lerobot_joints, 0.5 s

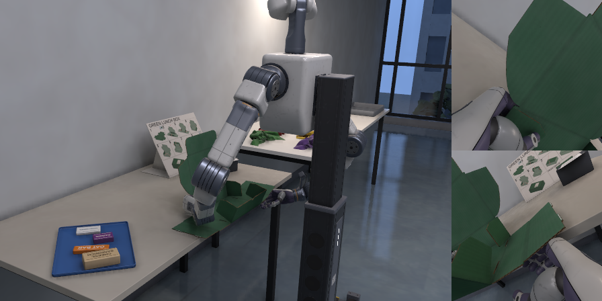R joints -39 11 5 75 139 -52 -68, 213 -192 766, 31 90 -31, 94 -33 0, 39, tips 15 20 124, 22 73 126, 4 74 125, -12 74 122, -27 77 109. L joints 11 39 -72 79 47 34 69, 398 63 831, 13 -97 -20, -99 -13 -1, 4, tips 19 -29 123, 21 -50 125, 3 -47 125, -12 -48 119, -29 -89 109. Torso joints 849. Base. Camera -541 1512 1509, 48 -84 -26, -86 -50 3
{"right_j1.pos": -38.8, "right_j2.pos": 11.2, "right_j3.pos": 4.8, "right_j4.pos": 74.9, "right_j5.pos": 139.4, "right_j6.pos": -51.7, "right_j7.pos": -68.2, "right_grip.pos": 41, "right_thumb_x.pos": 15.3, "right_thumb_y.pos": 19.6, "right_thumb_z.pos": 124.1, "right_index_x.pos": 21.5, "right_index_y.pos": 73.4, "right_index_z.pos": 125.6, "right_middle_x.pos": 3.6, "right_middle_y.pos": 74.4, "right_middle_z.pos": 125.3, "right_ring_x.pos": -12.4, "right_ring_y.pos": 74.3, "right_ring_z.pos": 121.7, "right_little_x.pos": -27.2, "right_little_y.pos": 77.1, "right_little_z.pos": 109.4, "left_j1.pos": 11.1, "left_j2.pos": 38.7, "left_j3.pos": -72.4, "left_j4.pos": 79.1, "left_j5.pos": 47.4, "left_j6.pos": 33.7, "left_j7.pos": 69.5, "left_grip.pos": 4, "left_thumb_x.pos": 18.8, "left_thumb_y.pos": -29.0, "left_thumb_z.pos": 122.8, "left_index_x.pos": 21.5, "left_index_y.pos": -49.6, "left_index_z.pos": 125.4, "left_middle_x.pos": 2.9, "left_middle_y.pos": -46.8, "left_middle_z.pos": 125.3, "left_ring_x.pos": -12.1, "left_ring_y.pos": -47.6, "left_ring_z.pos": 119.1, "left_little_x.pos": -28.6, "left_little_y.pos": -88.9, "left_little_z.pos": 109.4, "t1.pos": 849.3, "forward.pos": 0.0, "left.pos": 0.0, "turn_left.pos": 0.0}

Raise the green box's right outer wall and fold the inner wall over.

{"right_j1.pos": -41.5, "right_j2.pos": 12.7, "right_j3.pos": 6.1, "right_j4.pos": 84.2, "right_j5.pos": 137.1, "right_j6.pos": -57.9, "right_j7.pos": -73.6, "right_grip.pos": 41, "right_thumb_x.pos": 15.2, "right_thumb_y.pos": 20.0, "right_thumb_z.pos": 124.2, "right_index_x.pos": 21.4, "right_index_y.pos": 74.0, "right_index_z.pos": 125.6, "right_middle_x.pos": 3.5, "right_middle_y.pos": 74.4, "right_middle_z.pos": 125.3, "right_ring_x.pos": -12.4, "right_ring_y.pos": 74.7, "right_ring_z.pos": 121.5, "right_little_x.pos": -27.5, "right_little_y.pos": 76.3, "right_little_z.pos": 109.3, "left_j1.pos": 10.9, "left_j2.pos": 38.4, "left_j3.pos": -72.5, "left_j4.pos": 78.5, "left_j5.pos": 47.4, "left_j6.pos": 33.5, "left_j7.pos": 69.3, "left_grip.pos": 0, "left_thumb_x.pos": 16.8, "left_thumb_y.pos": -59.9, "left_thumb_z.pos": 109.8, "left_index_x.pos": 18.0, "left_index_y.pos": -25.2, "left_index_z.pos": 112.2, "left_middle_x.pos": 5.6, "left_middle_y.pos": -36.1, "left_middle_z.pos": 118.5, "left_ring_x.pos": -12.2, "left_ring_y.pos": -47.8, "left_ring_z.pos": 119.2, "left_little_x.pos": -27.9, "left_little_y.pos": -88.9, "left_little_z.pos": 109.4, "t1.pos": 849.0, "forward.pos": 0.0, "left.pos": 0.0, "turn_left.pos": 0.0}
